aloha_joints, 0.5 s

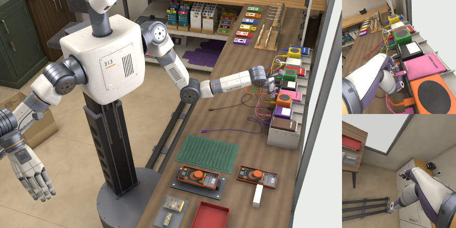R joints -14 59 56 126 75 -102 9, 358 -480 372, 0 0 -100, 100 0 0, 96, tips 15 -12 123, 21 106 124, 4 106 125, -13 107 122, -28 104 102. L joints 19 14 41 86 -33 -82 83, 433 664 95, 34 18 -92, 53 -84 3, 2, tips 17 -34 106, 18 -57 108, 7 -45 63, -10 -43 56, -22 -42 51. Torso joints 788. Base. Camera 1174 -597 1237, -59 47 -66, 67 74 -6
[0.329, 0.248, 0.719, 1.500, -0.577, -1.430, 1.451, 0.02, 0.017, -0.034, 0.106, 0.018, -0.057, 0.108, 0.007, -0.045, 0.063, -0.010, -0.043, 0.056, -0.022, -0.042, 0.051, -0.241, 1.026, 0.982, 2.199, 1.309, -1.780, 0.158, 1.00, 0.015, -0.012, 0.123, 0.021, 0.106, 0.124, 0.004, 0.106, 0.125, -0.013, 0.107, 0.122, -0.028, 0.104, 0.102, 0.788, 0.000, 0.000, 0.000]

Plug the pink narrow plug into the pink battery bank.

[0.377, 0.266, 0.732, 1.443, -0.559, -1.444, 1.456, 0.00, 0.021, -0.057, 0.091, 0.024, -0.034, 0.091, 0.007, -0.045, 0.062, -0.010, -0.043, 0.055, -0.022, -0.042, 0.051, -0.239, 1.033, 0.972, 2.198, 1.307, -1.775, 0.164, 1.00, 0.015, -0.012, 0.123, 0.021, 0.106, 0.124, 0.004, 0.106, 0.125, -0.013, 0.107, 0.122, -0.028, 0.104, 0.102, 0.788, 0.000, 0.000, -0.001]
